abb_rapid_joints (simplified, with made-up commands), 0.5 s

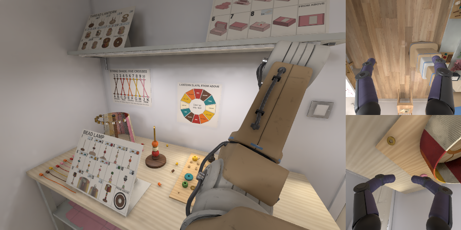R joints 24 146 -106 136 -25 -16 120, -119 -596 126, -29 -29 -91, 72 -70 0, 32, tips 0 -25 130, 0 24 130. L joints 139 27 -137 75 -83 45 -147, 435 362 296, 0 0 -100, 0 -100 0, 126, tips 0 75 146, 0 -74 147. Torso joints 481. Base. Head -69 19. Camera 55 -88 594, 34 -88 -33, -93 -36 0
T_ROB_R: MoveAbsJ [24.5,145.7,-106.4,135.8,-25.1,-15.8,120.2], v10, fine, tool0;
T_ROB_R: g_MoveTo 31.9;
T_ROB_R: Set_thumb [0.0,-24.6,130.3];
T_ROB_R: Set_index [0.0,23.9,130.4];
T_ROB_L: MoveAbsJ [139.1,27.2,-137.0,74.9,-83.4,44.7,-147.5], v10, fine, tool0;
T_ROB_L: g_MoveTo 126.1;
T_ROB_L: Set_thumb [0.0,74.6,146.0];
T_ROB_L: Set_index [0.0,-74.1,146.5];
Set_torso [481.4];
Set_base [0.0,0.0,0.0];
Set_head [-68.7,18.9];

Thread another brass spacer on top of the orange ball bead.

T_ROB_R: MoveAbsJ [19.5,124.7,-110.7,134.0,-22.9,-25.1,150.1], v200, fine, tool0;
T_ROB_R: g_MoveTo 31.7;
T_ROB_R: Set_thumb [0.0,-24.4,129.6];
T_ROB_R: Set_index [0.0,24.2,130.5];
T_ROB_L: MoveAbsJ [139.1,27.2,-137.1,74.7,-83.5,44.8,-147.6], v10, fine, tool0;
Set_base [-0.2,0.0,0.0];
Set_head [-68.7,19.1];
